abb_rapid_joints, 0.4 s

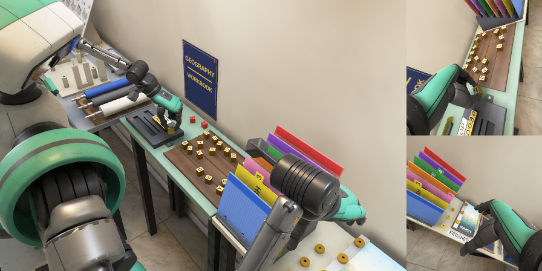R joints -8 64 53 120 75 -97 8, 381 -459 1095, 0 0 -100, 100 0 0, 96, tips 15 -12 123, 21 106 124, 4 106 125, -13 107 122, -28 104 102. L joints 109 68 -122 121 76 -34 12, 444 167 884, -1 0 -100, -70 72 1, 6, tips 15 -31 124, 16 -61 125, 7 -44 64, -10 -41 57, -21 -40 52. Torso joints 259. Base. Camera 24 -621 1585, 44 63 -64, 82 -58 0
T_ROB_R: MoveAbsJ [-7.6,63.5,52.6,120.1,75.1,-96.7,8.2], vmax, fine, tool0;
T_ROB_R: g_MoveTo 96.0;
T_ROB_R: Set_thumb [14.9,-12.0,123.1];
T_ROB_R: Set_index [21.1,105.6,124.2];
T_ROB_R: Set_middle [3.9,106.3,125.3];
T_ROB_R: Set_ring [-12.5,106.7,121.6];
T_ROB_R: Set_little [-28.2,104.4,102.2];
T_ROB_L: MoveAbsJ [109.2,67.6,-122.0,121.2,76.4,-34.3,12.3], vmax, fine, tool0;
T_ROB_L: g_MoveTo 6.3;
T_ROB_L: Set_thumb [15.2,-31.2,124.1];
T_ROB_L: Set_index [16.0,-61.0,124.9];
T_ROB_L: Set_middle [6.8,-44.1,63.6];
T_ROB_L: Set_ring [-9.8,-41.1,57.2];
T_ROB_L: Set_little [-21.4,-40.4,51.9];
Set_torso [258.7];
Set_base [0.0,0.0,0.0];

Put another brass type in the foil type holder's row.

T_ROB_R: MoveAbsJ [-7.6,63.6,52.6,120.1,75.2,-96.9,8.2], vmax, fine, tool0;
T_ROB_L: MoveAbsJ [106.6,83.0,-118.5,124.4,57.4,-43.8,40.0], vmax, fine, tool0;
T_ROB_L: g_MoveTo 0.0;
T_ROB_L: Set_thumb [16.5,-45.1,120.1];
T_ROB_L: Set_index [17.7,-49.2,120.7];
T_ROB_L: Set_middle [6.8,-44.8,63.2];
T_ROB_L: Set_ring [-10.6,-41.8,56.6];
T_ROB_L: Set_little [-21.6,-41.9,50.5];
Set_torso [256.6];
Set_base [-0.1,-0.1,0.0];
